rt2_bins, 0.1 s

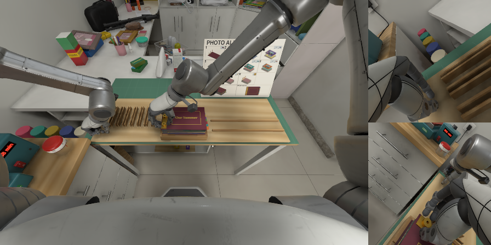R 418 85 113, 2 -1 -100, -13 99 -1, 21, tips 15 32 134, 26 69 135, 6 69 135, -11 43 71. L 431 385 24, 0 0 -100, 0 -100 0, 0, tips 17 -41 133, 18 -62 134, 7 -47 79, -11 -44 69. Base. Head 0 55. Camera 126 0 537, 57 0 -82, 0 -100 0

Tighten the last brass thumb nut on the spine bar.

0 128 128 128 128 129 175 204 128 128 128 128 128 128 128 128 128 128 128 128 128 128 128 128 128 128 247 128 128 128 128 128 128 128 128 128 128 128 128 128 128 128 128 128
